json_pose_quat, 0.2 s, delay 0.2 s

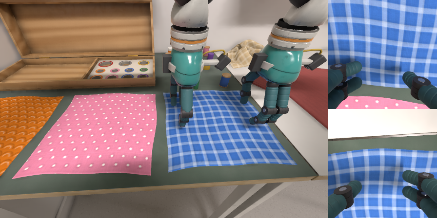R 437 -231 36, 0 -1 -100, -100 0 0, 53, tips 0 -36 145, 12 34 147, -12 34 147. L 440 -57 36, 0 1 -100, -100 -1 0, 53, tips 0 35 145, 12 -35 147, -12 -35 147. Base. Head -3 42. Camera 191 -4 265, 74 -4 -67, -5 -100 0
{"right": {"position": [0.437, -0.231, 0.036], "rotation": [0.004, 0.706, -0.708, 0.006], "gripper": 0.053, "thumb": [0.000, -0.036, 0.145], "index": [0.012, 0.034, 0.147], "middle": [-0.012, 0.034, 0.147]}, "left": {"position": [0.440, -0.057, 0.036], "rotation": [0.004, -0.711, 0.703, 0.001], "gripper": 0.053, "thumb": [0.000, 0.035, 0.145], "index": [0.012, -0.035, 0.147], "middle": [-0.012, -0.035, 0.147]}, "base": [0.000, 0.000, 0.000], "head": [-0.053, 0.733]}

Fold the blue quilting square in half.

{"right": {"position": [0.436, -0.231, 0.022], "gripper": 0.054, "thumb": [0.000, -0.036, 0.146]}, "left": {"position": [0.439, -0.057, 0.020], "rotation": [0.005, -0.711, 0.703, 0.002], "thumb": [0.000, 0.035, 0.146], "index": [0.012, -0.034, 0.146], "middle": [-0.012, -0.034, 0.146]}}
